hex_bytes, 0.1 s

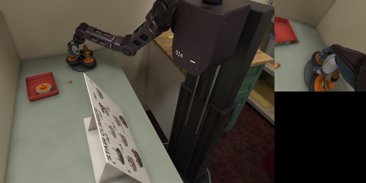R -358 623 1051, 0 100 0, -81 0 58, 23, tips 13 21 104, 20 57 105, 6 58 105, -8 34 55, -19 34 49. Base. Camera 746, 2 65 76, 100 -2 0

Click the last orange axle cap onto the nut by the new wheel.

9097AC8AC7FD80371FB5480080080080080080080080080080080080080A7F2810800800800
